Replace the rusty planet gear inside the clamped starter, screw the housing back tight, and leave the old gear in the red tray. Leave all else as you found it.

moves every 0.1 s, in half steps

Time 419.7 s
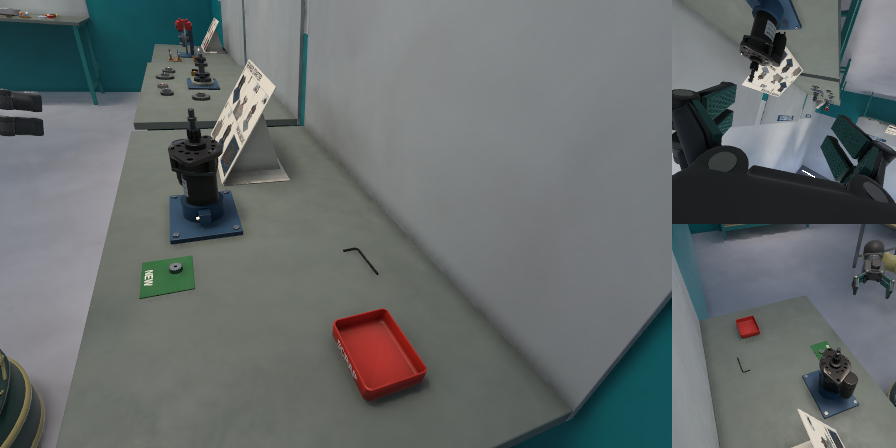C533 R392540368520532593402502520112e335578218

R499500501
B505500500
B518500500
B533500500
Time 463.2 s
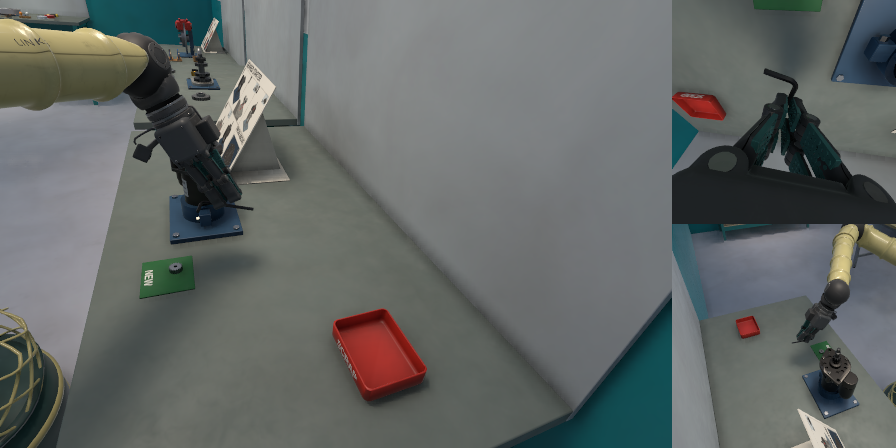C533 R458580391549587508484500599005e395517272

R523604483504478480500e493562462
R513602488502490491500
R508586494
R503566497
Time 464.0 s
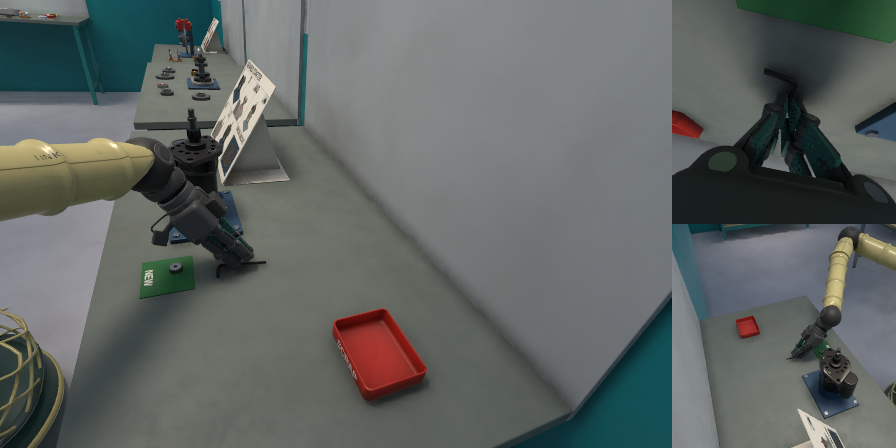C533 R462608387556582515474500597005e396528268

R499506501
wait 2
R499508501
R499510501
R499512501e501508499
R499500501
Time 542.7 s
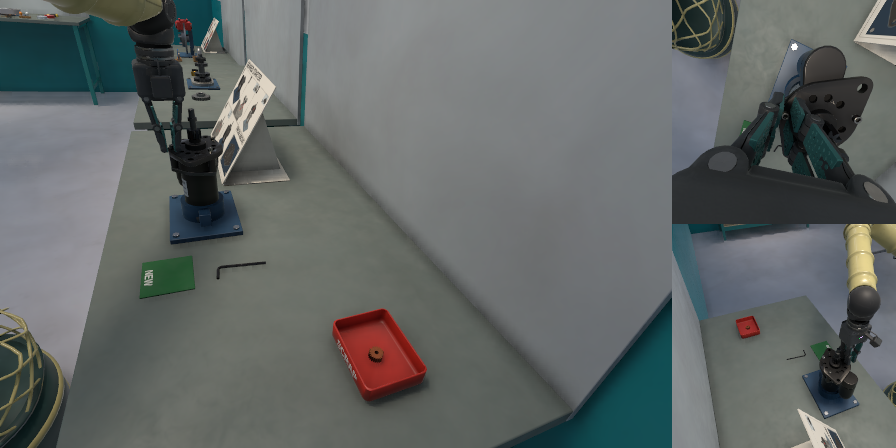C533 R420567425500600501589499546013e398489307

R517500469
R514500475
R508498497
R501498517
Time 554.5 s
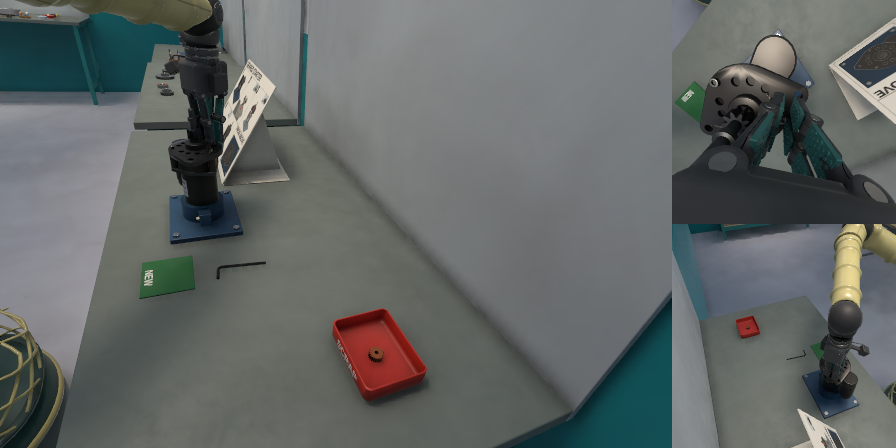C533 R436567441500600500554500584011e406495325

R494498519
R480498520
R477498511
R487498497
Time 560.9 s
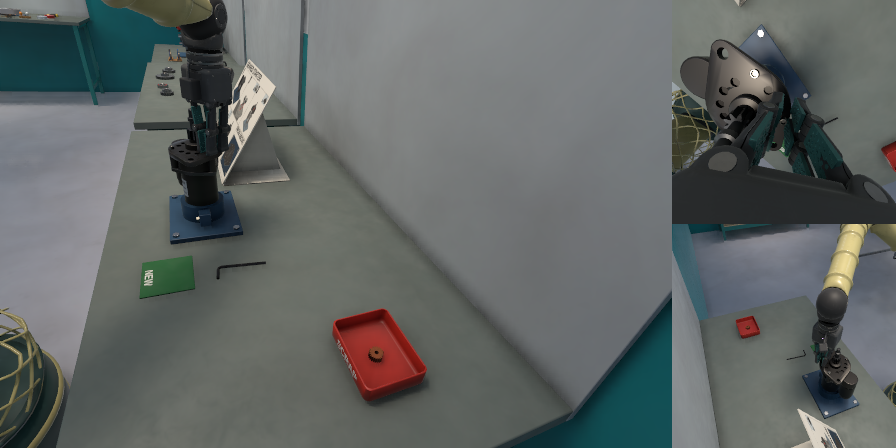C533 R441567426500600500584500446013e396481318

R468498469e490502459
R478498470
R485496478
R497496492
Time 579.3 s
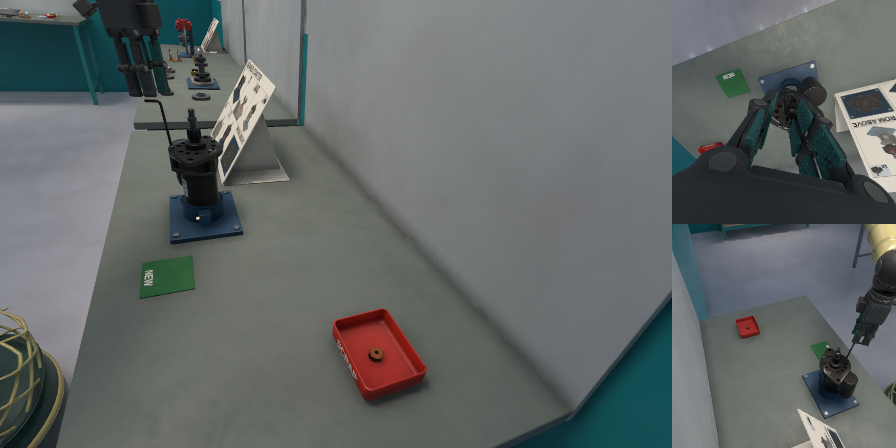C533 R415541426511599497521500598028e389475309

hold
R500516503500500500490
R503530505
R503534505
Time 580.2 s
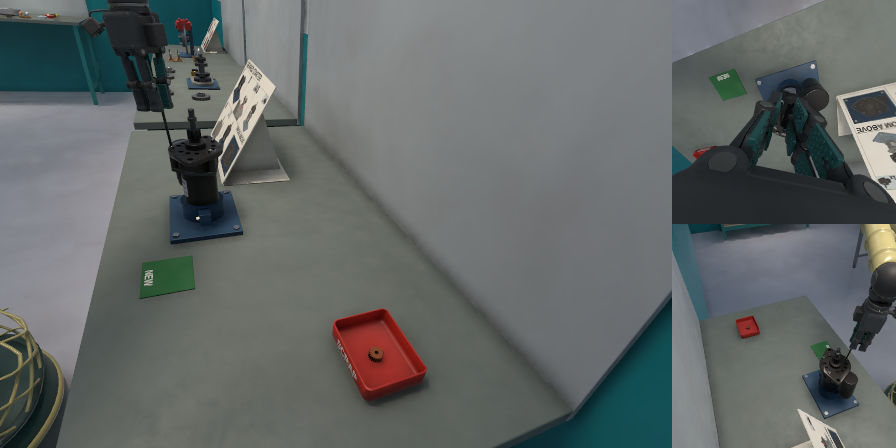C533 R415548427511599497521500598018e391477310

R500498500500500500482
hold
hold
hold
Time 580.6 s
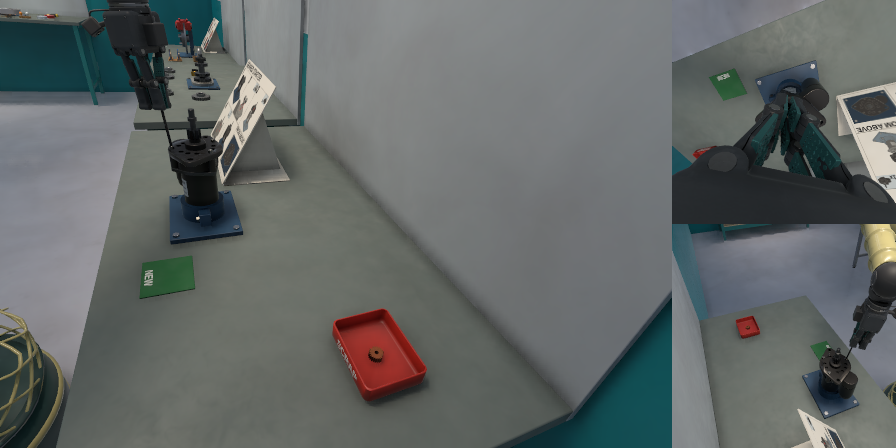C533 R415548427511599497521500598004e391477310

hold
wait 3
R501500501502500504500
R506500500502500507500
R508500499504500511500
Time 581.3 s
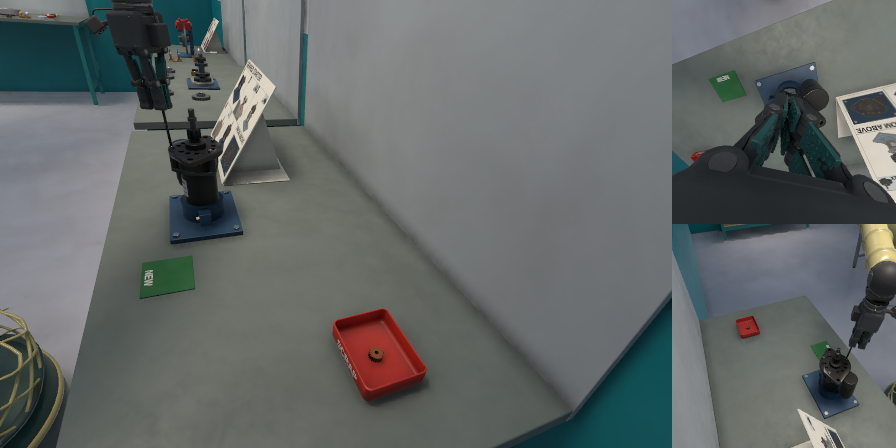C533 R416548427507600498521500598004e391478310

R508500499504500511500
R508500499502500510500
R506500500502500507500
hold
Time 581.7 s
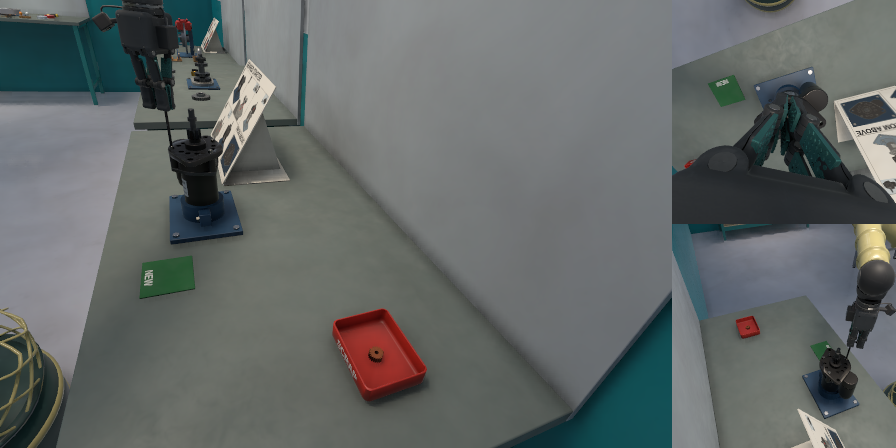C533 R418548426500600499521500598004e393480309

hold
hold
hold
R501502501500510500500
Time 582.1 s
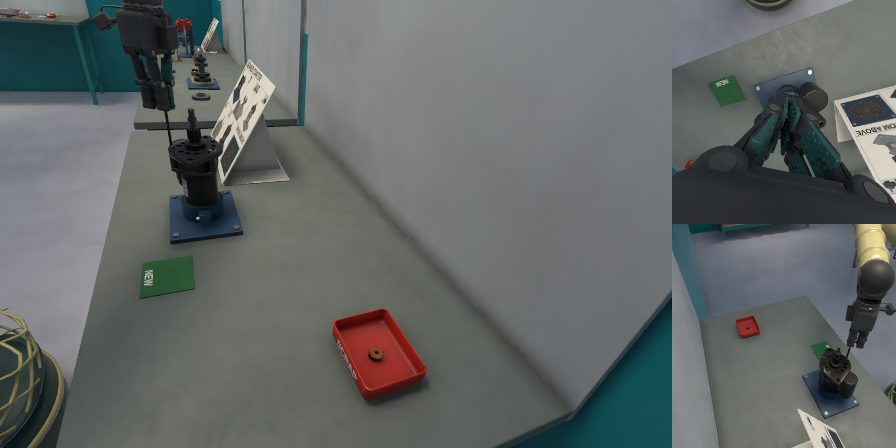C533 R418548426500600500522500598004e393480309

R500502503500524500500e499498504
R500502506500538500500
R502502507500550500500
R502502507500558500500
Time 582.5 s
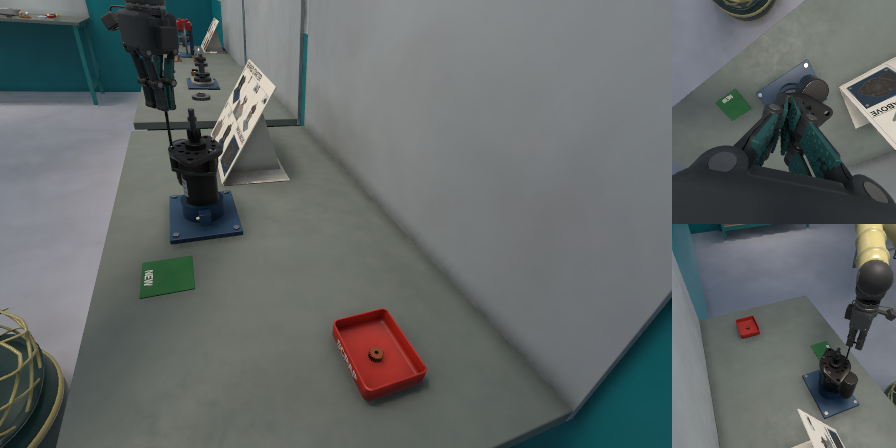C533 R418548427500600500546500589004e392478310

R502502507500562497500e487478512
R505502507500564497500
R506502505500564500500
R506502505500564500500
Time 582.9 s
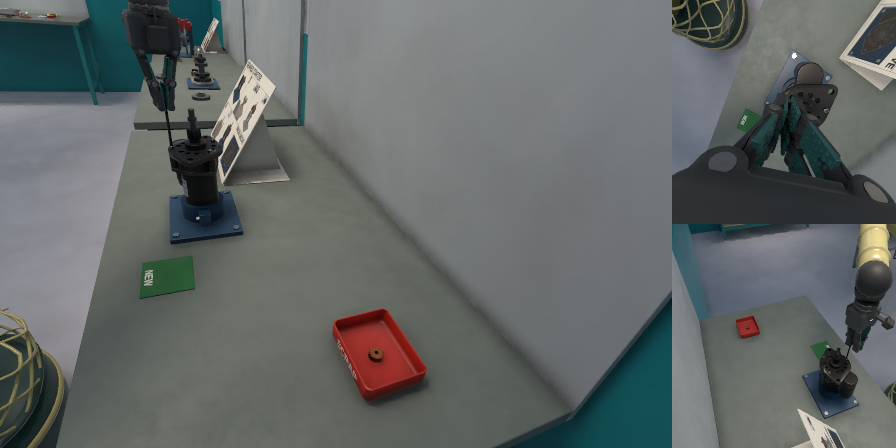C533 R419548428500600500582500557004e388472313

R506502505499564499500e482476514
R506502502499564499500e484480512
R507502501500564500500
R507502501500564500500
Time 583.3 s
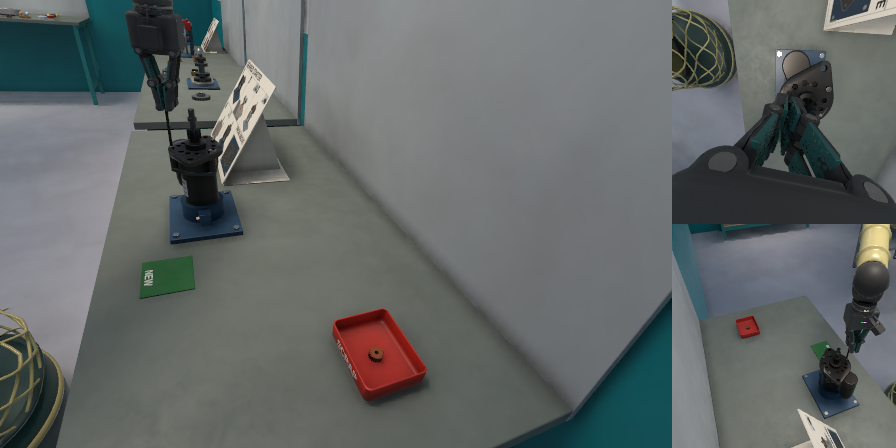C533 R421548429499600501600501506004e384467316

R507502501499564499500
R506502500497564497500e478472518
R507502498499562499500
R505502497500564500500
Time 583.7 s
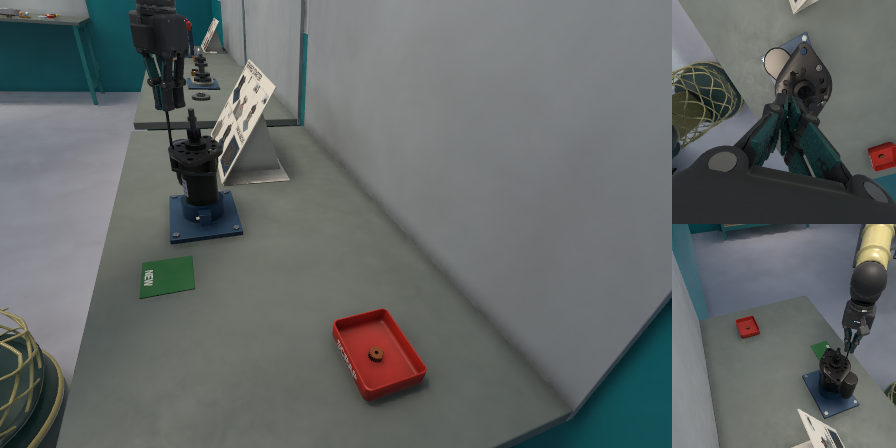C533 R423548429500600501591500459004e379461320

R505502497499564499500
R505502497497564500500e473474521
R504502496497564500500
R505500494500564500500
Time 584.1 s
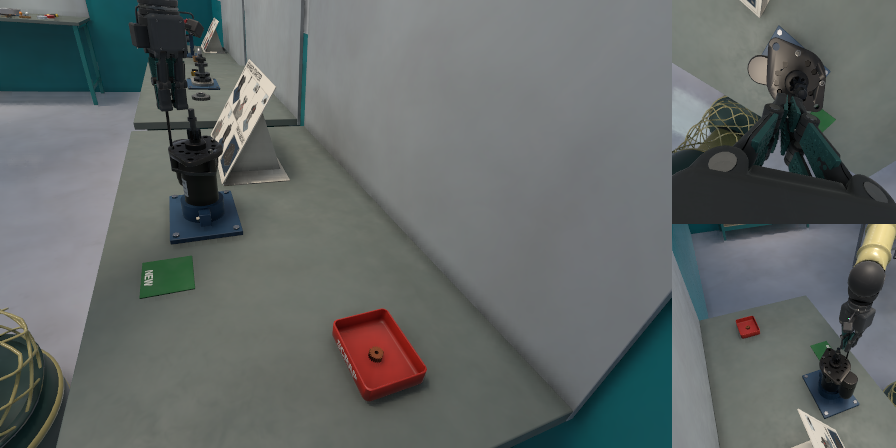C533 R424548428500600500566500425004e373455325

R504500493500564500500e473474519
R502500494499564501500e474476520
R501500493497562500500
R500500494499562499500
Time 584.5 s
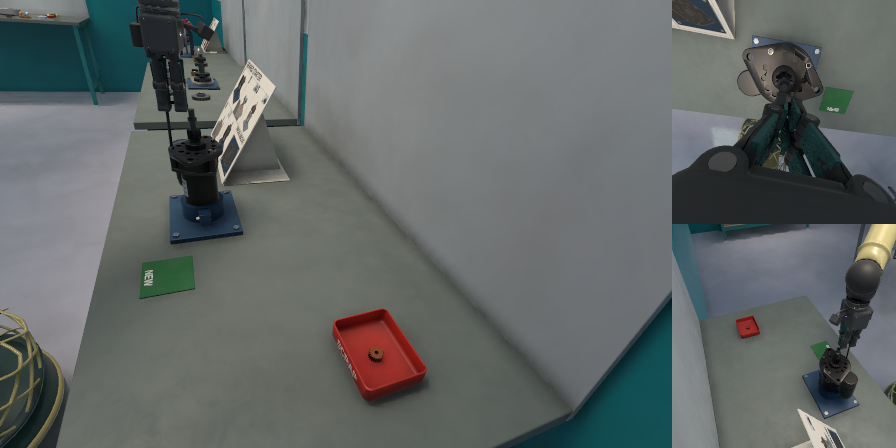C533 R424548426500600500518500402004e366449329

R498500493499564499500e465474528
R499500492500566500500
R498500493500564500500
R497500495499562499500e464476535
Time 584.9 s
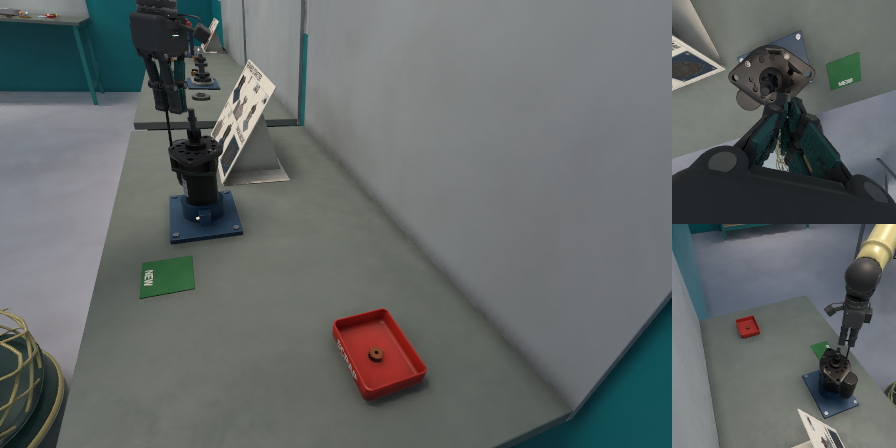C533 R424548425500600501469501405004e358443335

R496500496499562499500
R497500495497564500500
R494500495500564500500e461480541
R493498496499564499500e460480539
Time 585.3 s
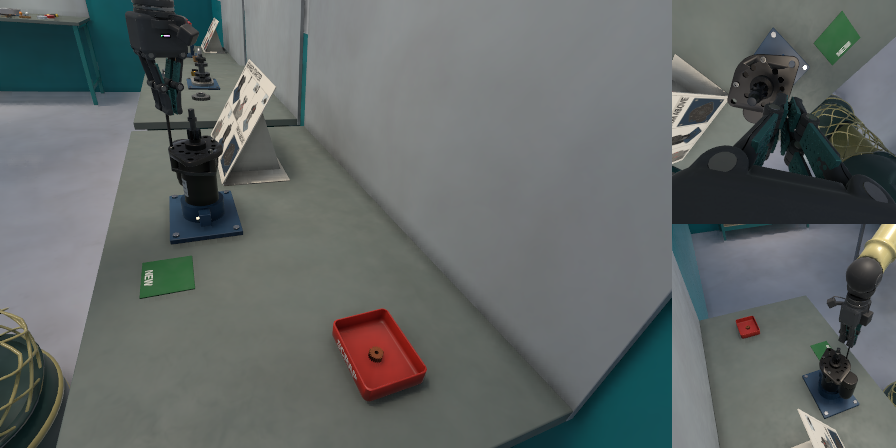C533 R423548423500600500428500431004e350438344

R493498496499562499500e459482544
R494498498499562499500e459484546
R494498498499564499500
R493498499499564499500
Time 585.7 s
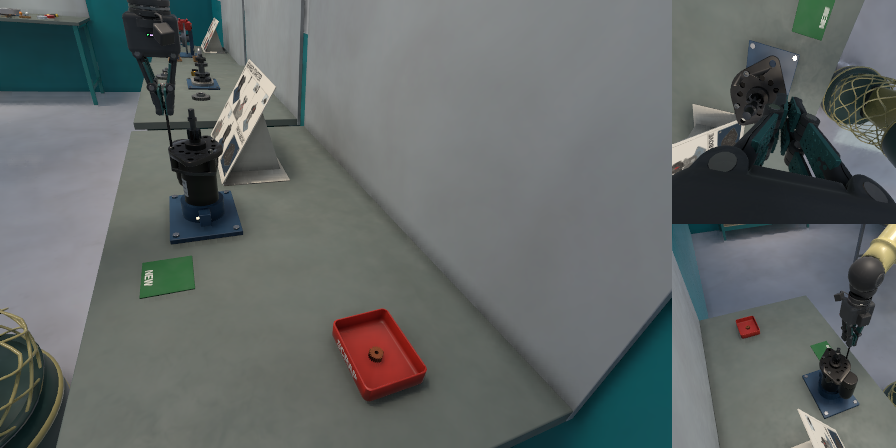C533 R422548423500600501404500472004e341435353

R493498499499564499500
R492498501497564500500e459494552
R492498501497564500500
R493498502499560499500
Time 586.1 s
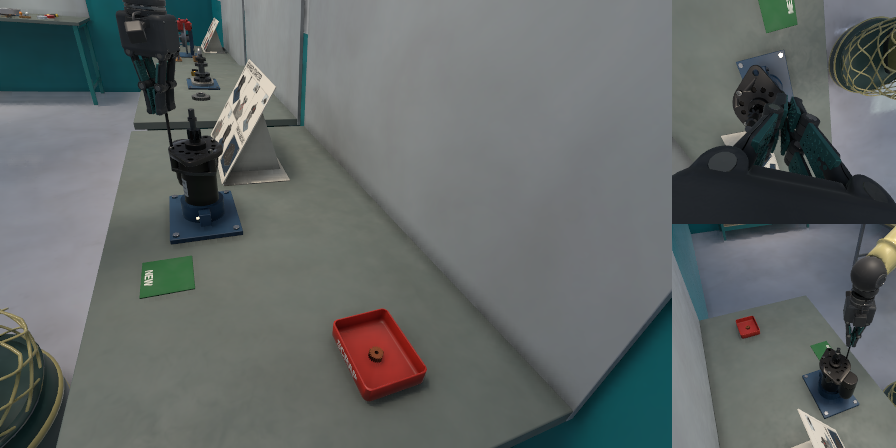C533 R420549422500600500402500519004e332433364

R493498502499554499500
R496498502497538500500
R499498501499520501500
R499498501500512500500
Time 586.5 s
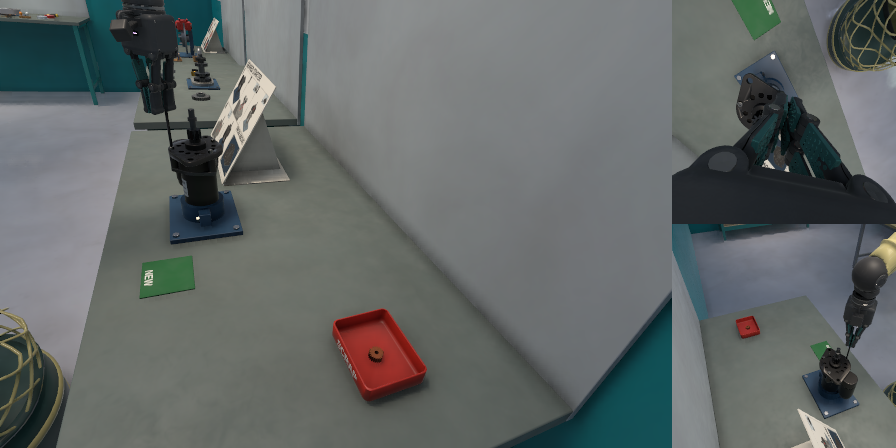C533 R420549423499600500408499540004e327433371

R499498501499512499500
R499496501499512499500
R499496501500510500500
R499498501500508500500
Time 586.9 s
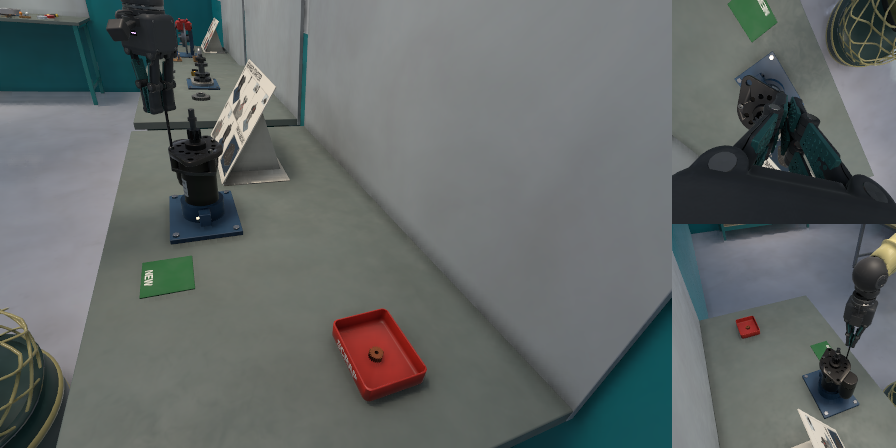C533 R420549423500600500411500545004e326433373

hold
hold
R500492500500496500500e504496490
R500488500500488500500e506496481
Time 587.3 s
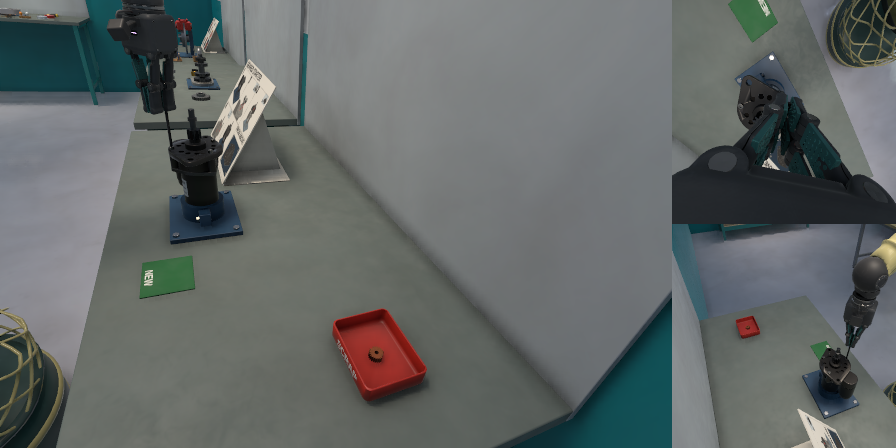C533 R420549423500600500410500543004e326433373

R500484500500486500500
R500480500501488499500
R499486499501490499500
R501498499500486500500
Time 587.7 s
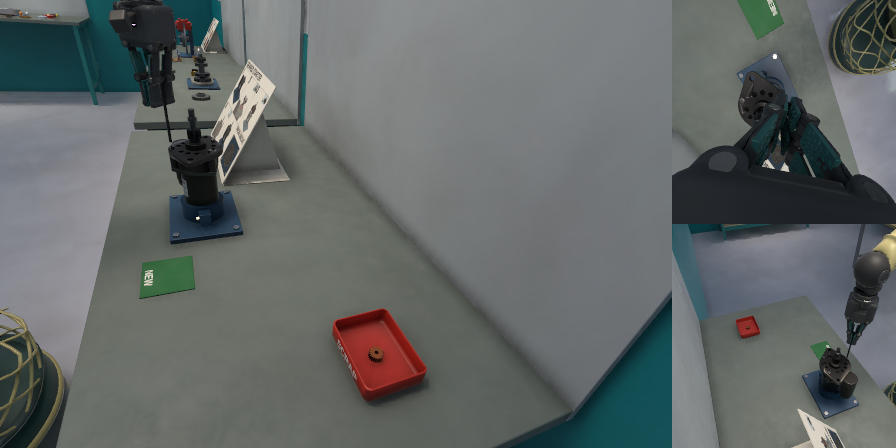C533 R420545423501600500407500536004e327433370

R503502500499476501500
R503502500499464501500
R504502498501440501500e542502444
R508502499501418501500
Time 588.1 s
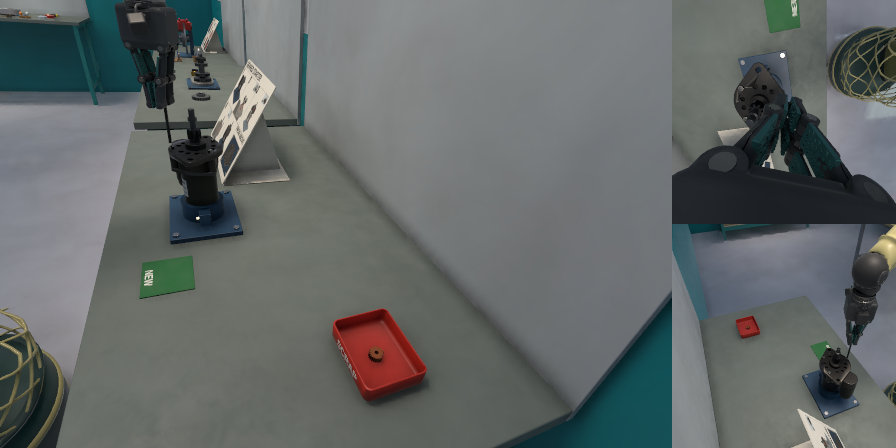C533 R421546423500600500400500499004e332433363

R511502499501408501500e561512423
R510502504501410501500e562518427
R507502504501432499500e548516446
R503500503501456499500
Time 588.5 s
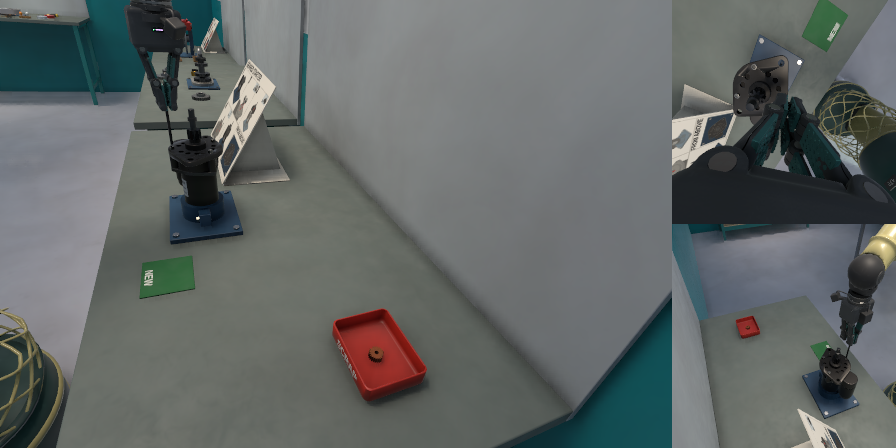C533 R423546423500600500417500444004e344436348

R500498503500476500500
hold
hold
hold
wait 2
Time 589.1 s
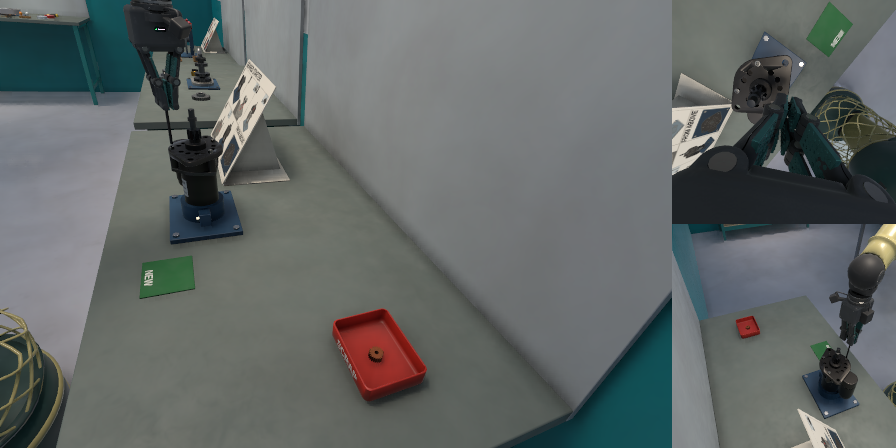C533 R423546423500600500421500439004e346437346

hold
R497500500
R496502499
R497502500
hold
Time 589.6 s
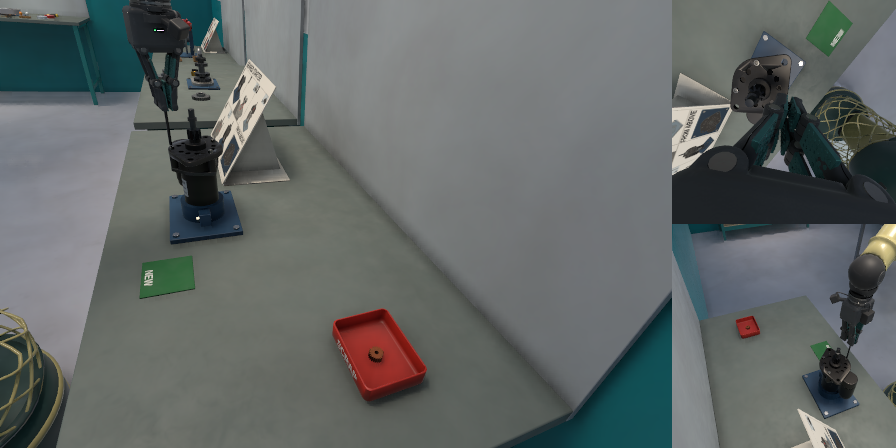C533 R423547423500600500421500439004e346437346

R499504501
R499506501
R500506500
R500506500
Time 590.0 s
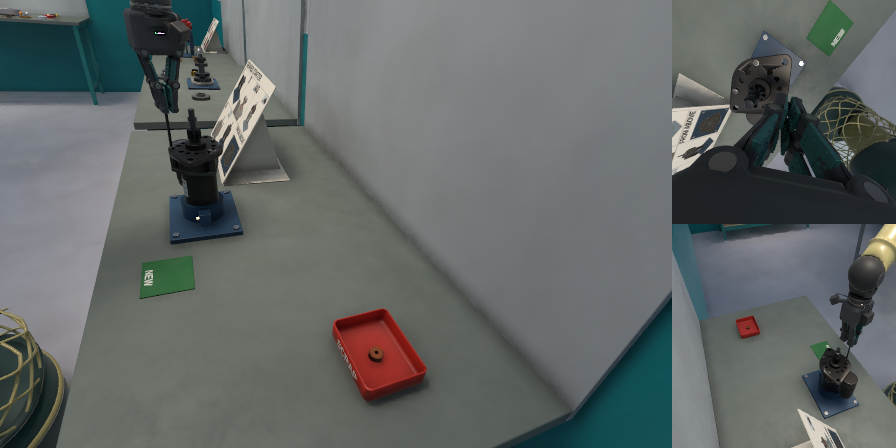C533 R423548423500600500421500439004e346437347

hold
hold
hold
R499500499500510500500
